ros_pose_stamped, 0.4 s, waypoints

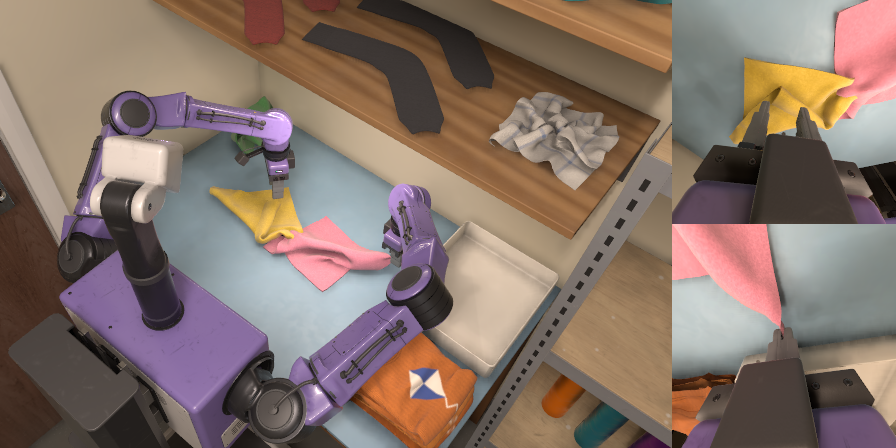R 598 -152 57, 0 0 -100, 100 -5 0, 2. L 567 216 96, -1 3 -100, -64 -77 -2, 40. Base. Camera -197 -507 1189, 53 37 -76, 61 -79 4
right_pose: {position: {x: 0.5981, y: -0.1525, z: 0.0571}, orientation: {x: -0.725, y: -0.689, z: 0.001, w: 0.000}}
right_gripper: {position: 0.0024}
left_pose: {position: {x: 0.5673, y: 0.2156, z: 0.0956}, orientation: {x: -0.940, y: 0.341, z: 0.010, w: 0.013}}
left_gripper: {position: 0.0401}
base: {forward: 0.0000, left: 0.0000, turn_left: 0.000}

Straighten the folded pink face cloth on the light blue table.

right_pose: {position: {x: 0.5982, y: -0.1524, z: 0.0571}, orientation: {x: -0.725, y: -0.689, z: 0.001, w: 0.001}}
right_gripper: {position: 0.0019}
left_pose: {position: {x: 0.6114, y: 0.0875, z: 0.0446}, orientation: {x: -0.990, y: 0.139, z: -0.001, w: -0.001}}
base: {forward: 0.0000, left: 0.0000, turn_left: -0.001}
